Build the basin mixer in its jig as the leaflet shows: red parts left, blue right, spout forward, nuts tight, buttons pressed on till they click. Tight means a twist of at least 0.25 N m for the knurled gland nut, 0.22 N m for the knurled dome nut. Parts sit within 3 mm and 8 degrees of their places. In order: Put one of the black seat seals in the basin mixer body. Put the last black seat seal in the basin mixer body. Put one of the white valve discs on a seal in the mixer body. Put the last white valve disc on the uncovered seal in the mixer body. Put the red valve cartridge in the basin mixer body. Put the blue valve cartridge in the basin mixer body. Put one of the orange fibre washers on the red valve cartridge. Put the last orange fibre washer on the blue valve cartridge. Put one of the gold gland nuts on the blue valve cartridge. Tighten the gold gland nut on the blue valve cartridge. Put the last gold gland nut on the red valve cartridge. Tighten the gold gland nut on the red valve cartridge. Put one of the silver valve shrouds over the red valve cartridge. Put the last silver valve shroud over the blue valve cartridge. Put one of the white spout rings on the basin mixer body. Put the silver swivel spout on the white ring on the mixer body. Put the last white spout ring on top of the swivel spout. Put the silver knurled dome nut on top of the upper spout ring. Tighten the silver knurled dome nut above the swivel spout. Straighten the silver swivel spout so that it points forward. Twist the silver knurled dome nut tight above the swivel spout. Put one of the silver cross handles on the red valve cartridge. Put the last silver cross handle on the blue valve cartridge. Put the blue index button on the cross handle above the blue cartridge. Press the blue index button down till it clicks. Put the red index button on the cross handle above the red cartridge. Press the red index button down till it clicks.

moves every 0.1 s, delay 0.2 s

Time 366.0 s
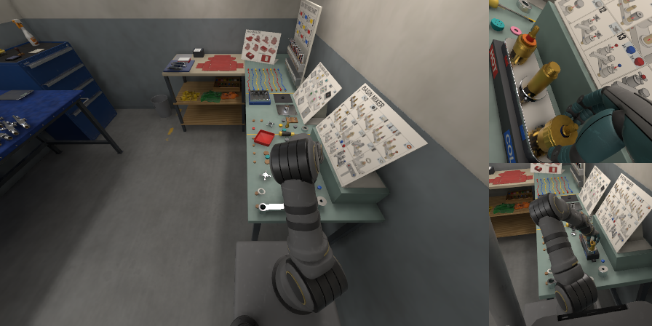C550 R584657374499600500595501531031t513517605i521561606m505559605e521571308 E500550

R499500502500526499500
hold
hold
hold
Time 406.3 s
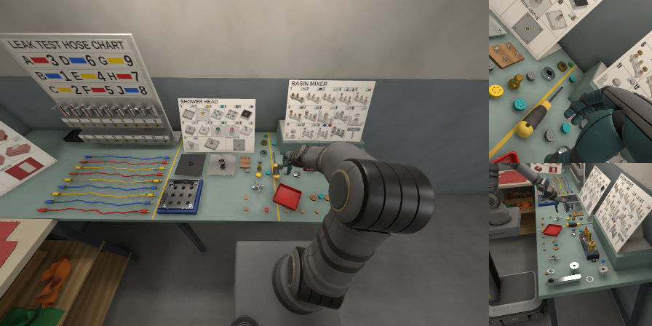C550 R549643364500600500500500600049t512508604i520570605m505570605e545548277 E500550

B501509500
hold
hold
hold
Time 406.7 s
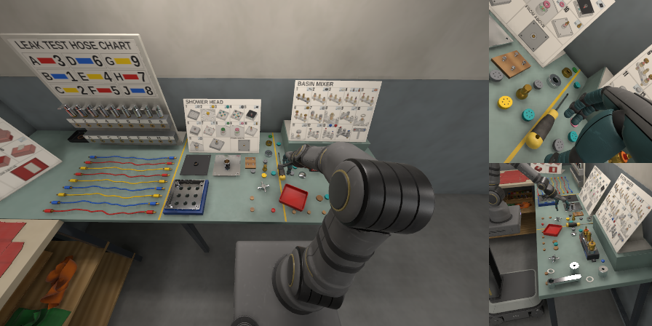C550 R549643364500600500500500600049t512508604i520570605m505570605e544548277 E500550

hold
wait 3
Re499504497
Re498506495
R500499500e498510492
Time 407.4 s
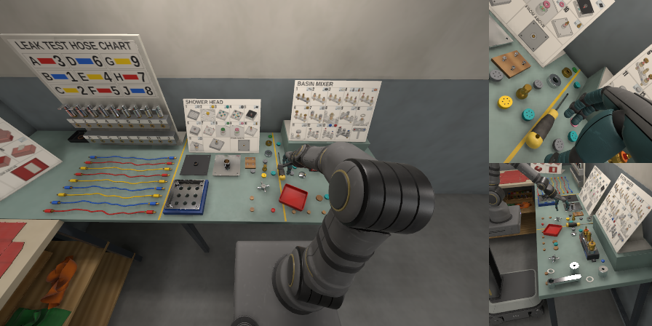C550 R549643364500600500500500600049t512508604i520570605m505570605e544548277 E500550

Re498511491
Re498514490
R501499501e498516489
Re498519488
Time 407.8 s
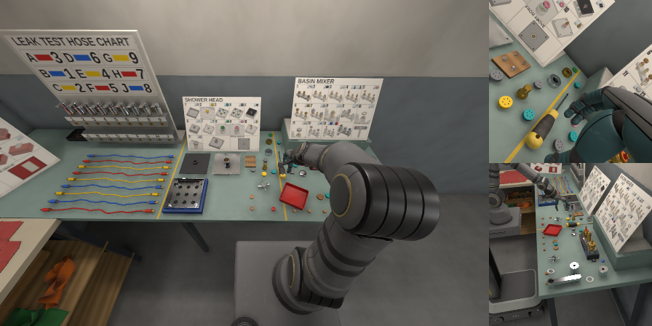C550 R549638364500600500500500600049t512508604i520570605m505570605e543547274 E500550

Re498521487
Re498523487
Re498524487
Re498525487
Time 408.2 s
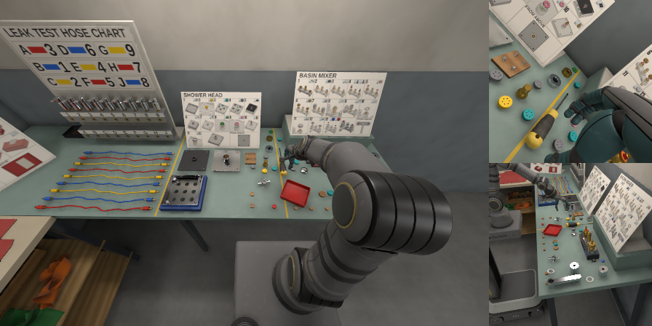C550 R549631364500600500500500600049t512508604i520570605m505570605e543547270 E500550

Re498526488
Re499526489
Re499526490
Re499526491
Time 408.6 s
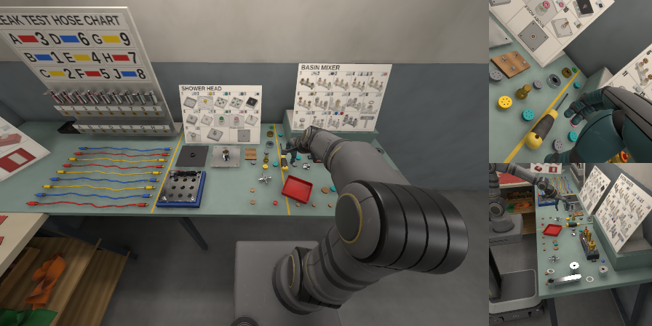C550 R549622364500600500500500600049t512508604i520570605m505570605e542546266 E500550

Re499526491
Re499526492
Re499526493
Re499526494
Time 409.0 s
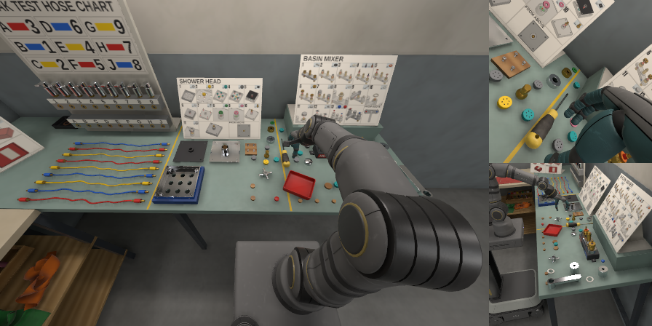C550 R549614364500600500500500600049t512508604i520570605m505570605e542546263 E500550

Re499526495
Re499526496
Re499525497
Re499522497
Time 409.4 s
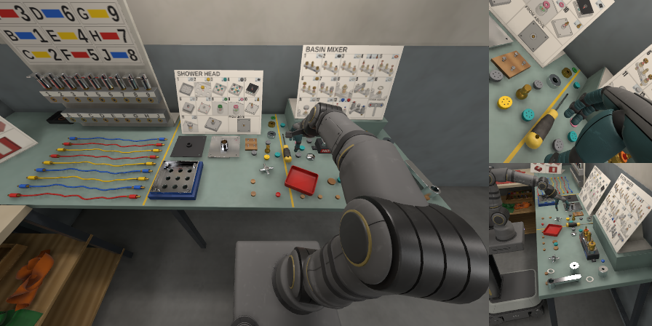C550 R549605364500600500500500600049t512508604i520570605m505570605e542546261 E500550

Re500518498
R500501500e500513499
Re500510499
hold
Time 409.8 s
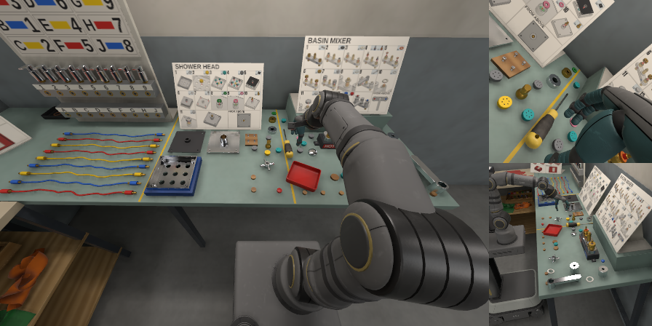C550 R549598364500600500500500600049t512508604i520570605m505570605e541546261 E500550

hold
hold
hold
B501499500
B508493500
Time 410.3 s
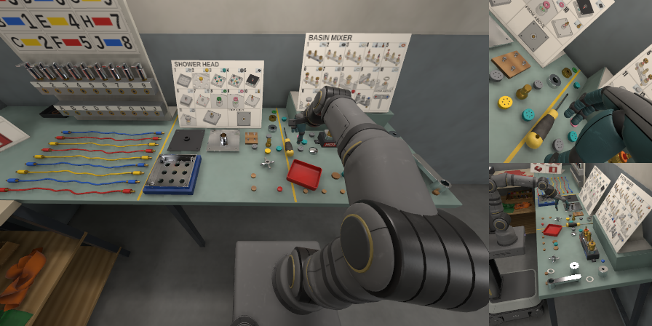C550 R549597364500600500500500600049t512508604i520570605m505570605e541546261 E500550

B519483500
B531472500
B539465500
B543462500
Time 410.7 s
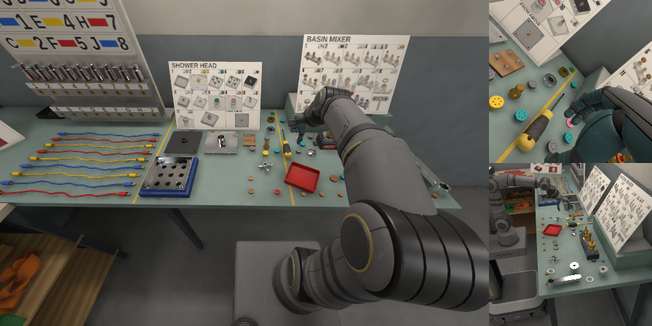C550 R549597364500600500500500600049t512508604i520570605m505570605e542546261 E500550

B542463500
B537466500
B529473500
B518484500
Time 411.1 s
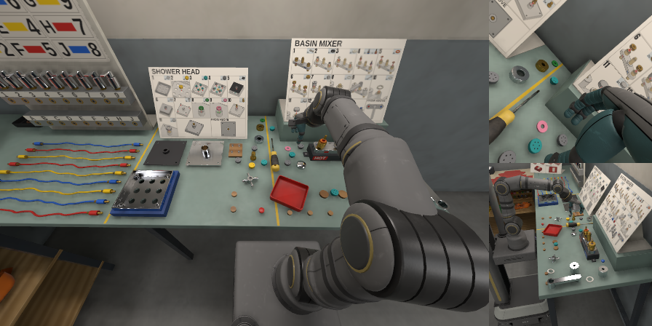C550 R549597364500600500500500600049t512508604i520570605m505570605e541546260 E500550

hold
hold
hold
hold
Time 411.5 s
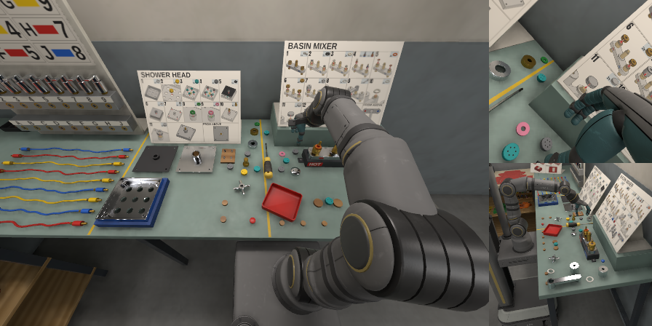C550 R549597364500600500500500600049t512508604i520570605m505570605e542546261 E500550

hold
hold
R497493503
R493486507500499500500
R483484517500496500500
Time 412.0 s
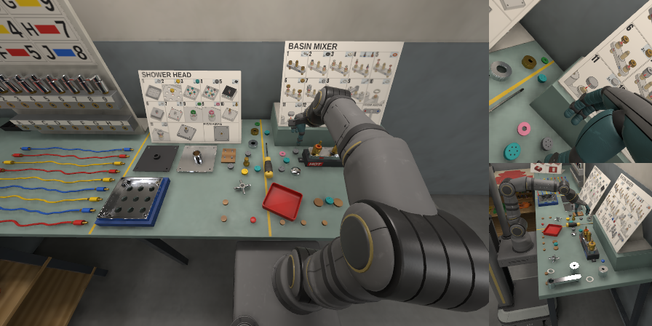C550 R549597364500600500500500600049t512508604i520570605m505570605e541546261 E500550

R474487527500494500500
R465495536500492500500
R460502542500492500500
R458510545500491500500
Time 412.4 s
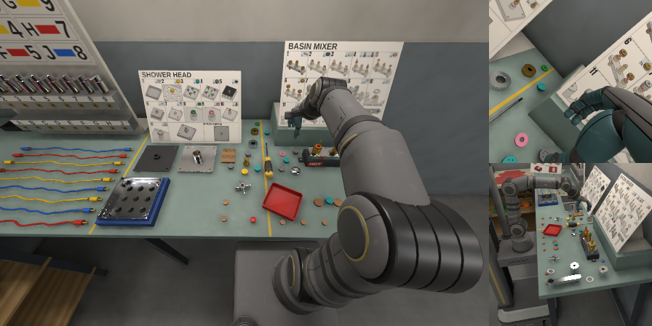C550 R543592370500600500495500600049t512508604i520570605m505570605e542546268 E500550

R458515547501491501500
R460521547501492501500
R463525547501492501500
R466530547501493501500
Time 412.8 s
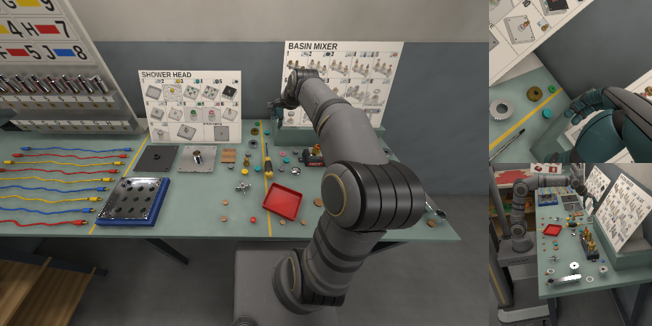C550 R529595384501600499485501599049t512508604i520570605m505570605e541550283 E500550

R471533546501494500500
R477536543501495500500
R483536538
R490531530501498500500
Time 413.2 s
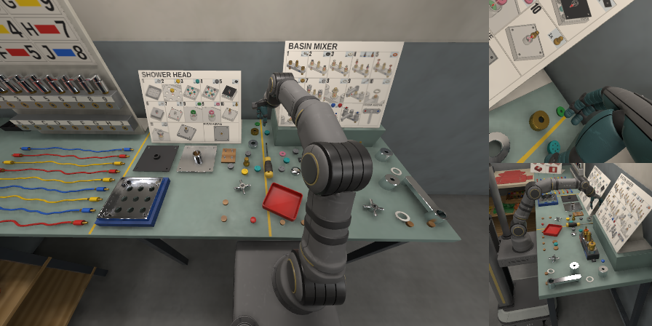C550 R518605400500600499478501597049t512508604i520570605m505570605e539559300 E500550

R496524521
R499514512
hold
R500502502
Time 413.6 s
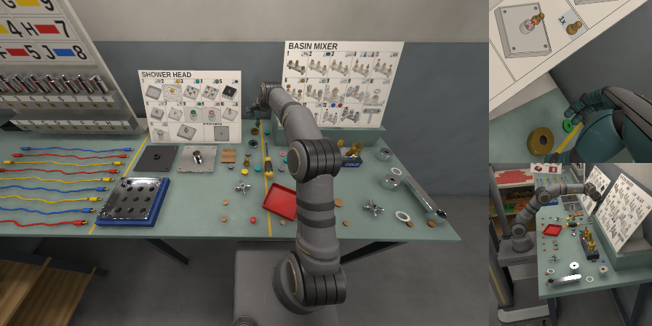C550 R514616410500600500475501597049t512508604i520570605m505570605e537566308 E500550

hold
hold
hold
R502510500
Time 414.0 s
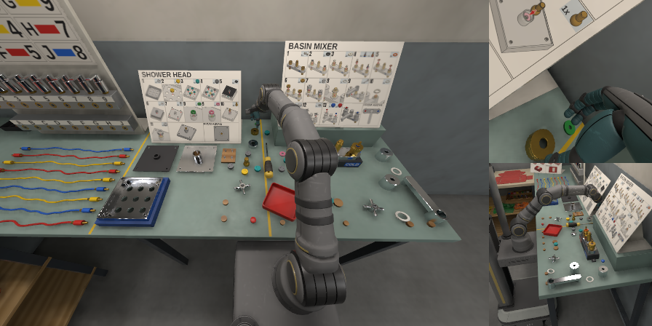C550 R514616410500600500475500597049t512508604i520570605m505570605e537567308 E500550

R502520501
R502529501
R501529501
R501525500
R501519500
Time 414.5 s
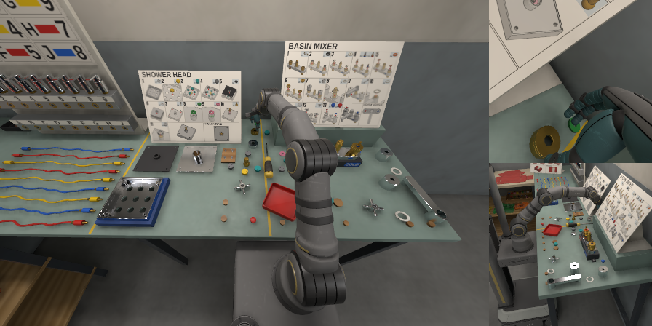C550 R514623411500600500475500597049t512508604i520570605m505570605e537567309 E500550

R501512500
hold
hold
hold
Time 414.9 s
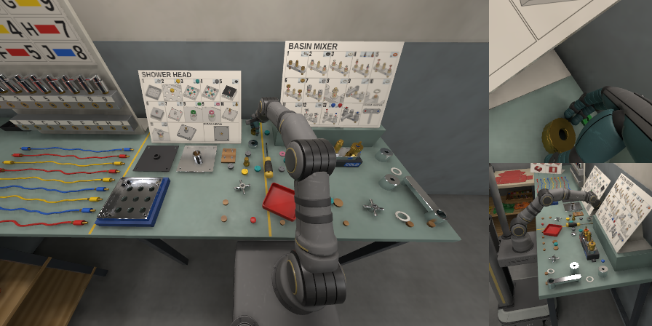C550 R514629411500600500475500597049t512508604i520570605m505570605e537568310 E500550

hold
Rt500506500i500495500m500495500
hold
Ri500495500m500495500
Rt500504500i500495500m500495500
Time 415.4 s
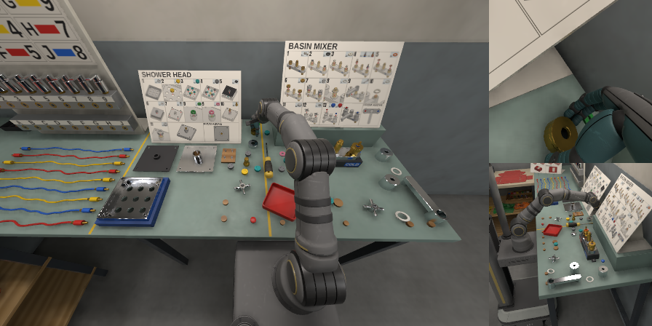C550 R514629411500600500475500597041t512513604i520566605m505566605e537568310 E500550

Rt500504500i500495500m500495500
Rt500504500i500495500m500495500
Rt501500500i500499500m501500500
Rt501509498i500496499m500497499
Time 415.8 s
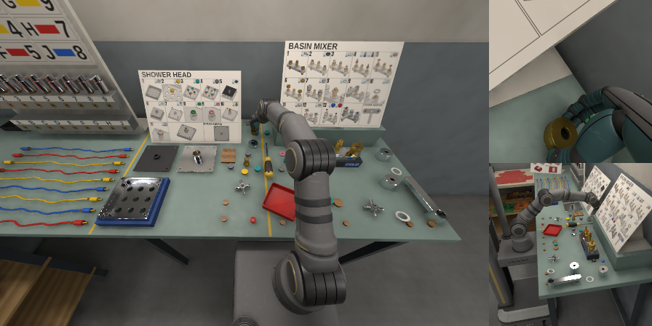C550 R514629411500600500475500597035t512514605i520562605m505562605e537568310 E500550

R501497500t502518496i499492498m500493497
R500494500t502524494i499489498m500490497
R500489500
R500486500i499488498m500489497
R501484500
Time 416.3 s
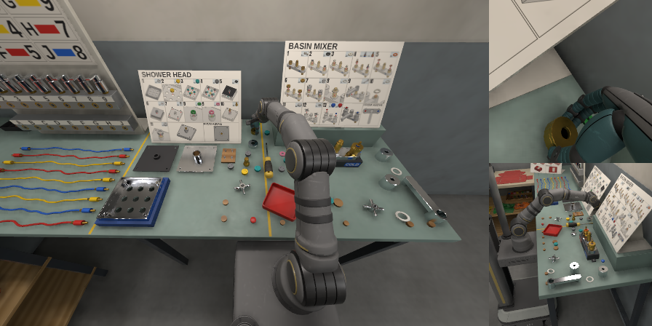C550 R514628411500600500475500597032t513517604i520562605m506562605e537568310 E500550

R501482500i498488497
R501483500
hold
hold
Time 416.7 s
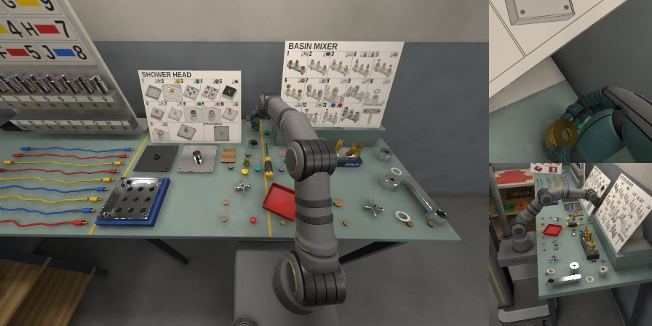C550 R514622411500600500475500597031t513517604i520560605m506561605e537567309 E500550

hold
hold
R501488496500499500500
R502476491
R506460483500496501500
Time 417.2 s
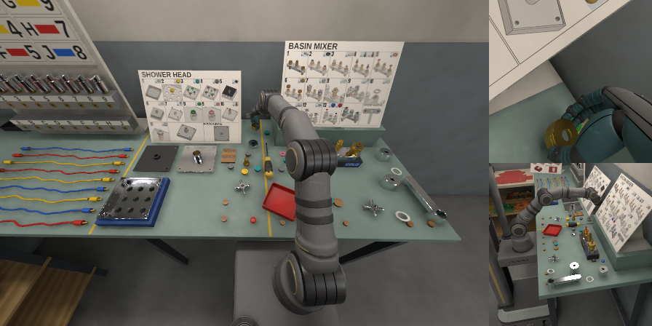C550 R514621410500600500475500597031t513517604i520560605m506561605e538567309 E500550

R511451476500493501500
R518447470500488500500
R524449465500484500500
R530454462499481500500
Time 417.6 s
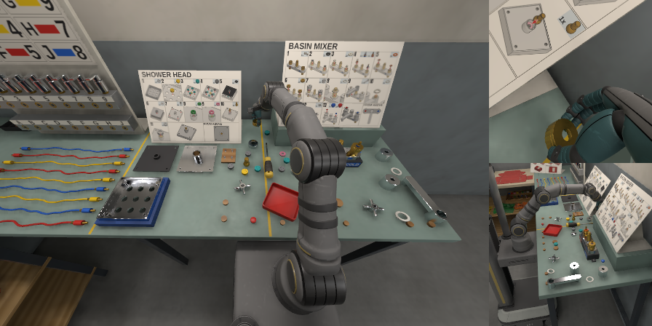C550 R517606404500600500469500595031t513517604i520560605m506561605e541561302 E500550

R534461461499478500500
R535469462499476500500
R536476464500476500500
R537482466500476500500
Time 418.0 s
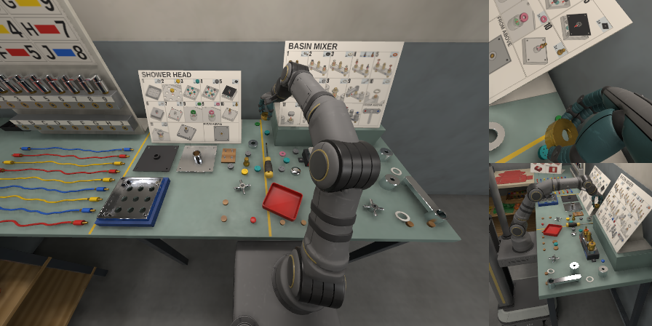C550 R526594393500600500451500587031t513517604i520560605m506561605e547554293 E500550

R537486468499476500500
R537490470499475500500
R537493471499475500500
R537495472499476500500
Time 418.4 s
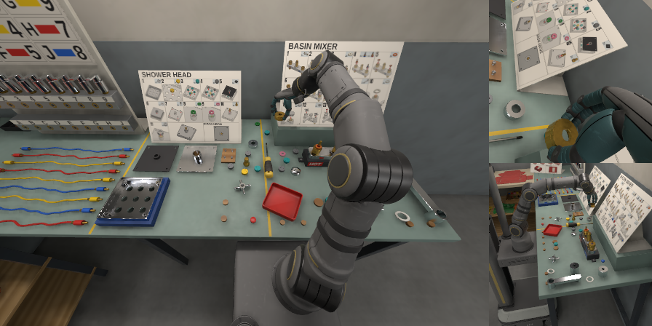C550 R538588382500600501429500570031t513517604i520560605m506561605e551553288 E500550

R537498473499476500500
R537500475499476500500
R537502476500476501500
R537505478499476501500
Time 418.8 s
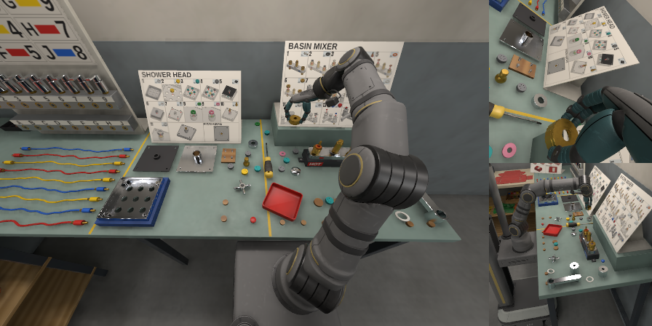C550 R550586372501600500412500548031t513517604i520560605m506561605e556554288 E500550

R537507479499476500500
R537511482499476500500
R536514485500476500500
R532517491500478500500
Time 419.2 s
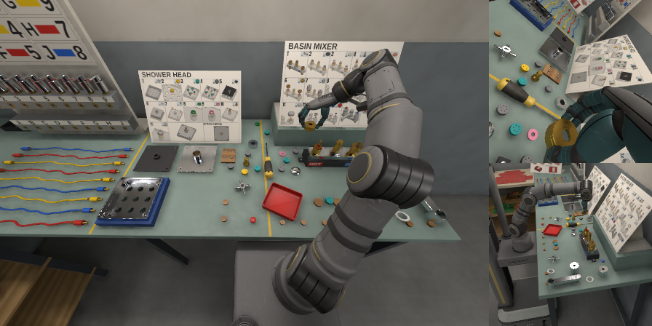C550 R562588365500600500403500522031t513517604i520560605m506561605e562557291 E500550

R528518497499482500500
R520518504499487500500
R513517509499492500500
R507512508
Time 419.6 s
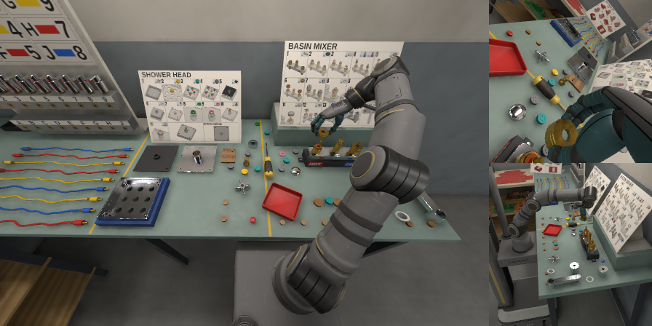C550 R572593362500600500400500499031t513517604i520560605m506561605e568563297 E500550

R503507505500498499500
hold
hold
hold
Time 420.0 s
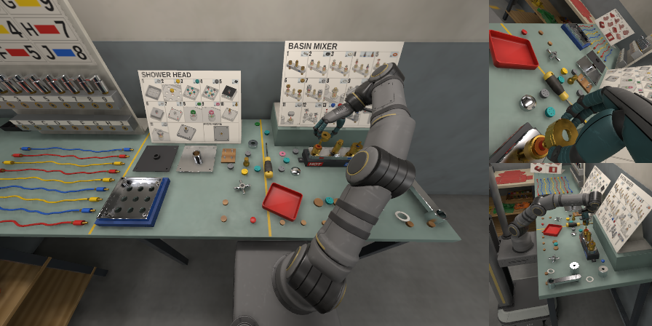C550 R574597364500600500400500493031t513517604i520560605m506561605e569567300 E500550

R498506501t501523493i499491498m499489496
R497512501
R497516501
R499516500
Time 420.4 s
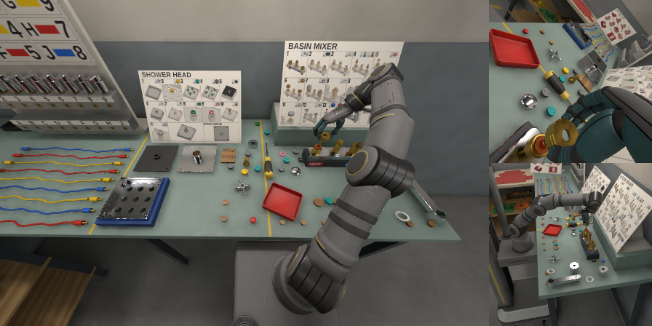C550 R574598365500600500400500493031t513517604i520560605m505561605e569566300 E500550

R500515500
R500514500
R500514500
R500514500t501521494m501486496
